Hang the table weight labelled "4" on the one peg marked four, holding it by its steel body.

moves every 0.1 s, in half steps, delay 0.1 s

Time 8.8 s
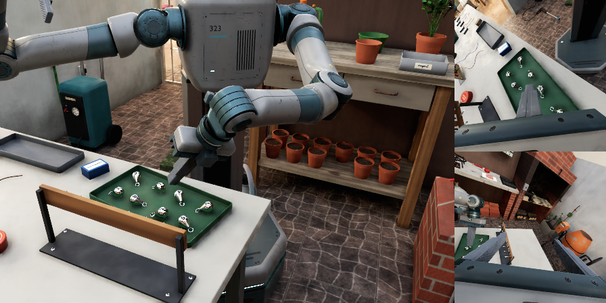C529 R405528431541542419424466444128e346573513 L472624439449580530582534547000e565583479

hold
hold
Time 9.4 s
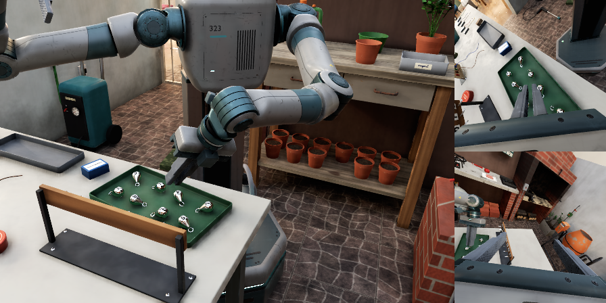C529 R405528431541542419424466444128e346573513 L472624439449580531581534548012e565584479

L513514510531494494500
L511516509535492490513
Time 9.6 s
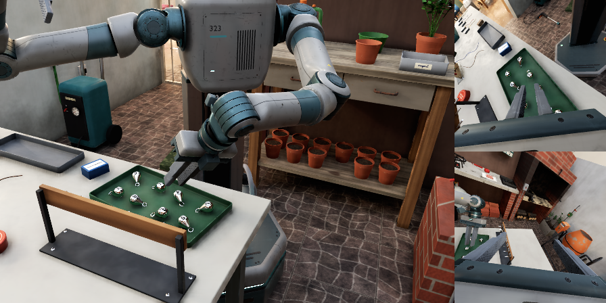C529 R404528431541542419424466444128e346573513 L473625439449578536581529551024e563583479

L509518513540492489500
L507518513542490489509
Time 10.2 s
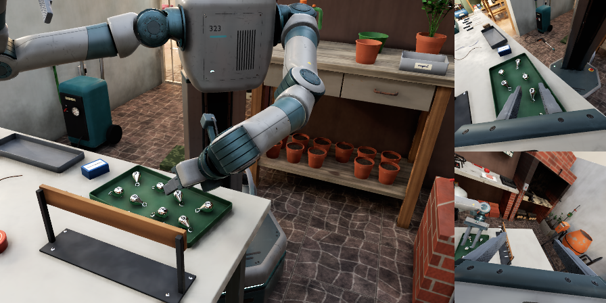C529 R404529431540542419424466444128e346573513 L474630441452567556578505562046e546581479

L496534518
L498526514
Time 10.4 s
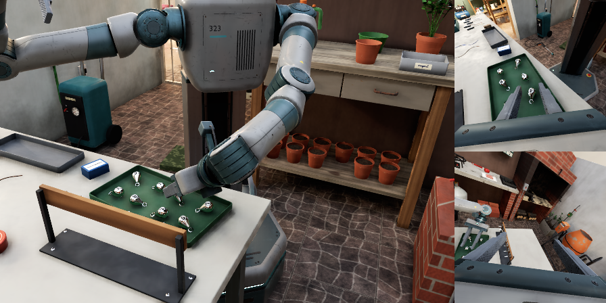C529 R404529431541542419424466444128e346573513 L474633442452564559578501563046e542581480

hold
L501506506
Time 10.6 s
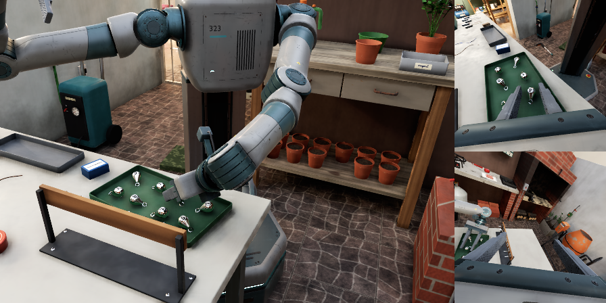C529 R404528431541542419424466444128e346573513 L473635443452564560578500563046e540582480

hold
L501498506500500500460
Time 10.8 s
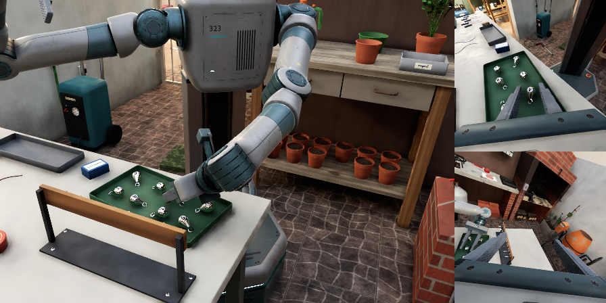C529 R405528431541542419424466444128e346573513 L473636443452564560578500563046e540583481

L501496506500500500460
L503496506500500500460
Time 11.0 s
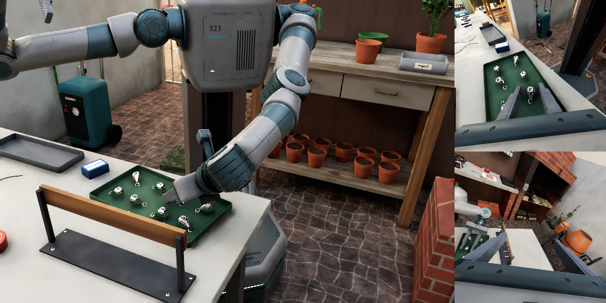C529 R404528431541542419424466444128e346573513 L473636443452564560578500563031e540583481

L503496506500500500477
hold
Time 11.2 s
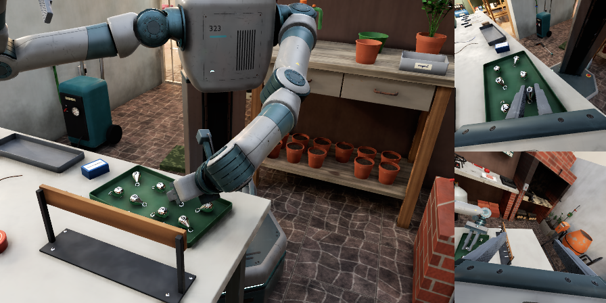C529 R404528431541542419424466444128e346573513 L473636443452564560578499563023e540583481

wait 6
L503496508
hold
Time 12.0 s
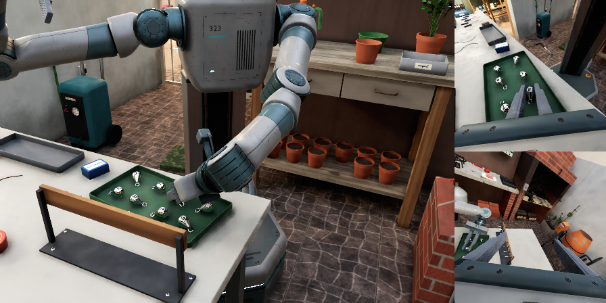C529 R404528431541542419424466444128e346573513 L473636443452564560578499563023e540583481

hold
hold
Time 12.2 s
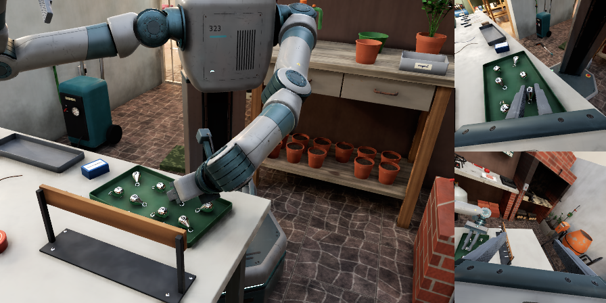C529 R404528431541542419424466444128e346573513 L473636443453565560578499562023e541583481

hold
L502480504498500502500
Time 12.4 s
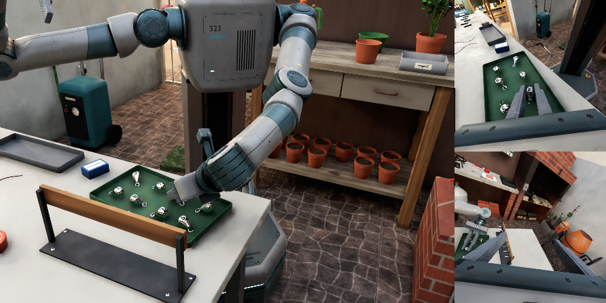C529 R405528431541542419424466444128e346573513 L473636443452564560578499563023e541583480

L500462500495500505500
L500452496488500515500
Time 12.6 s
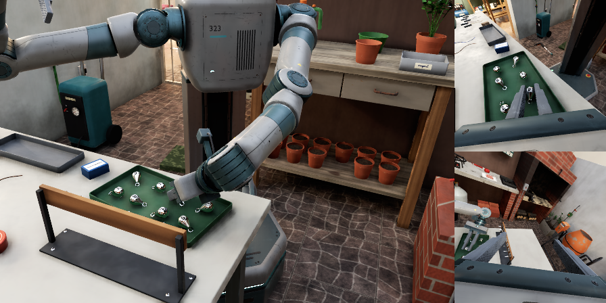C529 R404529431541542419424466444128e346573513 L473635443452565560578500563023e543583480

L499452494481500526500
L499460494474498531500
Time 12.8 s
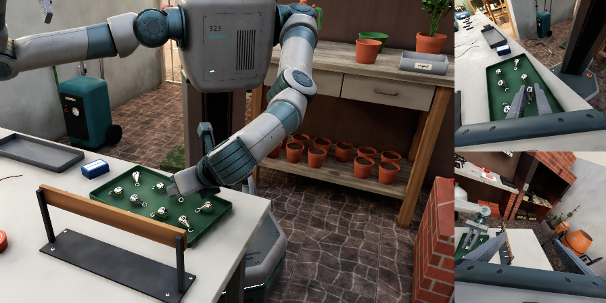C529 R404529431541542419424466444128e346573513 L473631443450565557578505562023e549584479

L497464492470498535500
L495468489466498534500
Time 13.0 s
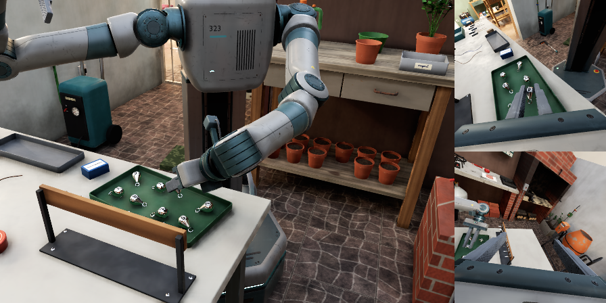C529 R405528431541542419425466444128e346573513 L473628442444564552577517562023e557587480

L493470487464500534500
L492474485462500530500
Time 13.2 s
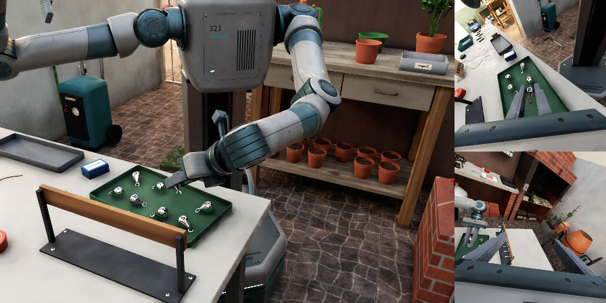C529 R405528431541542419425466444128e346573513 L472626441439564547575527560023e561589480

L492476483460498528500
L490478481459498525500
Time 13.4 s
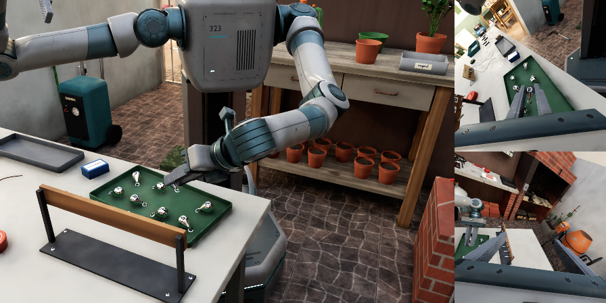C529 R404528431541542419424466444128e346573513 L472624440434563541572539557023e566592481

L490480479457498523500
L490482479455498521500
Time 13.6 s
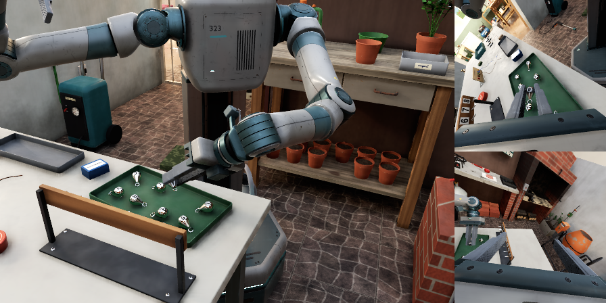C529 R404528431541542419424466444128e346573513 L471623438429562533569551552023e571594482

L488484478453498519500
L489486475454498515500
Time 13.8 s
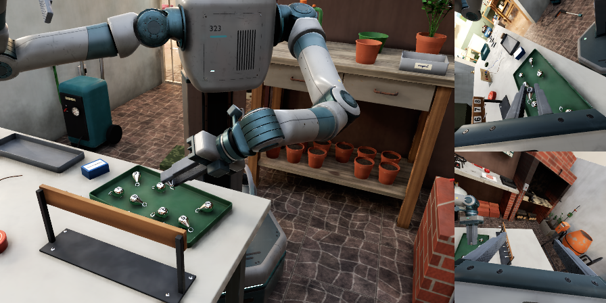C529 R405528431541542419424466444128e346573513 L470622436425562525565561545023e574596483

L487488474452498512500
L487490472452498510500
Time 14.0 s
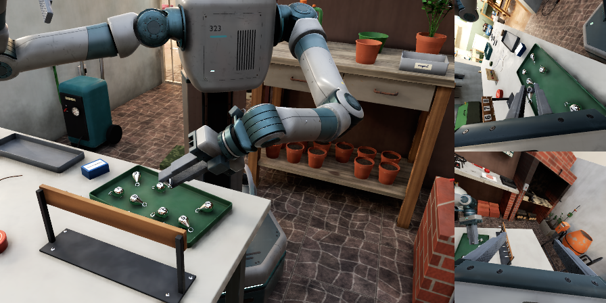C529 R405528431541542419424466444128e346573513 L469621434422561516562569537023e577599484

L487490472451498506500
L487492470451496504500
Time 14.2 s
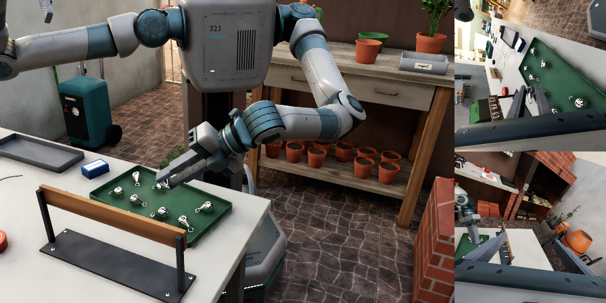C529 R404528431541542419424466444128e346573513 L468620431421560508560575527023e579600485

L488492468451496502500
L488494468452496500500
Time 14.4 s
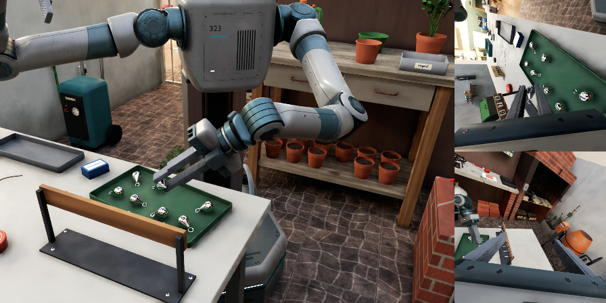C529 R404528431541542419424466444128e346573513 L466620429420560499559579517023e580601486

L486494466452496496500
L486494466453496492500
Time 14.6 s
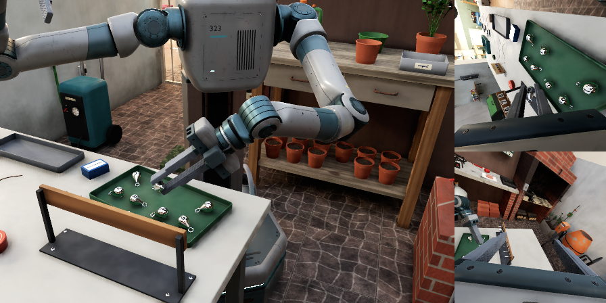C529 R404528431541542419424466444128e346573513 L465619426420559490558581507023e582602487

L488496464453496490500
L488494464453496488500
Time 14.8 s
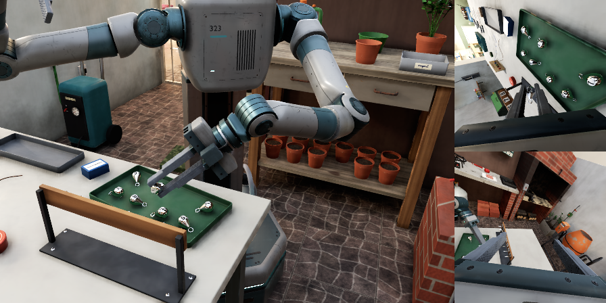C529 R405528431541542419424466444128e346573513 L464619423421558481560580497023e582602487

L490498465453496486500
L490496463454496484500e482498496
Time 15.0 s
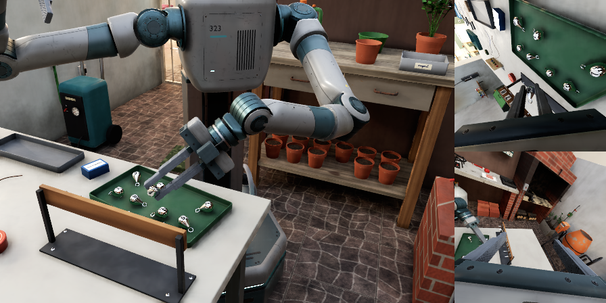C529 R404529431541542419424466444128e346573513 L463619420423558473563577487023e582601487

L490498463456496481500
L491496461456496479500
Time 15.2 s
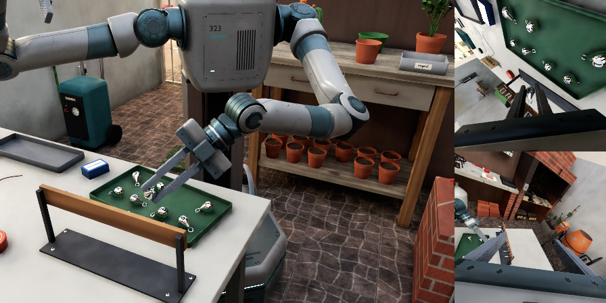C529 R404528431541542419424466444128e346573513 L462619416426557464566572478023e581601486

L493498461456494477500
L495498461459494473500
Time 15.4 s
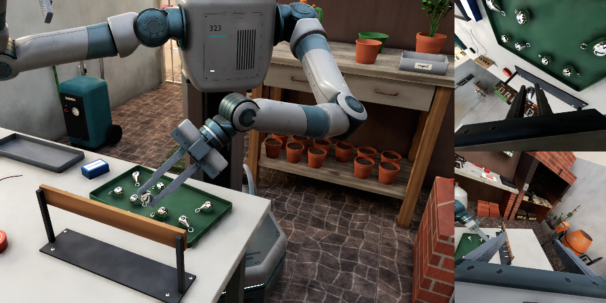C529 R404528431541542419424466444128e346573512 L461619413430556457570565470023e579601486

L495498461461494471500
L495500461463494469500
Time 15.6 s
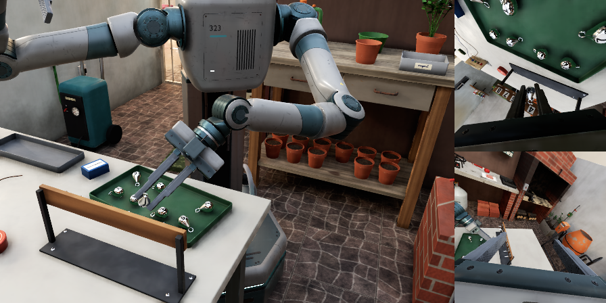C529 R404529431541542419424466444128e346573512 L460620409436556447576553463023e576599484

L496502463463494469500
L498500466467494470500
